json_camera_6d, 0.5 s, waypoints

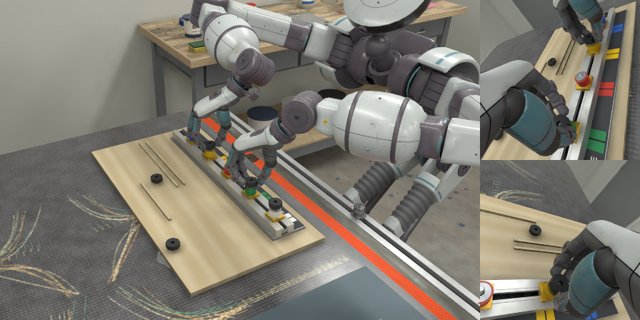R -86 -50 1471, -5 86 52, -100 -4 -3, 22, tips 13 35 152, 35 76 155, 9 79 155. L 30 47 1309, -5 85 52, 94 21 -26, 21, tips 31 -37 153, 34 -78 154, 8 -79 154. Base. Camera 806, 1 -86 -52
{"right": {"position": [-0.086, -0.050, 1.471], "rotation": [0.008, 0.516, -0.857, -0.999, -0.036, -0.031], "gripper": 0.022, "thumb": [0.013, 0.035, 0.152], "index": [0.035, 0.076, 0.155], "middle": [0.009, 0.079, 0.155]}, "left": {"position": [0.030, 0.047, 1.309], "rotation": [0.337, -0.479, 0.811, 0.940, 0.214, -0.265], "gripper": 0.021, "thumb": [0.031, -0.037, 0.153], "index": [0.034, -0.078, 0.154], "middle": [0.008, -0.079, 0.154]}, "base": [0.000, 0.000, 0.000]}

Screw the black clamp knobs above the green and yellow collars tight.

{"right": {"position": [-0.086, -0.072, 1.458], "rotation": [0.117, 0.514, -0.850, -0.992, 0.019, -0.125], "gripper": 0.028, "thumb": [0.014, 0.032, 0.152], "index": [0.035, 0.079, 0.155], "middle": [0.009, 0.083, 0.155]}, "left": {"position": [0.030, 0.047, 1.309], "rotation": [-0.154, -0.511, 0.846, 0.987, -0.042, 0.154], "gripper": 0.027, "thumb": [0.030, -0.034, 0.153], "index": [0.034, -0.082, 0.154], "middle": [0.008, -0.082, 0.154]}, "base": [0.000, 0.000, 0.000]}
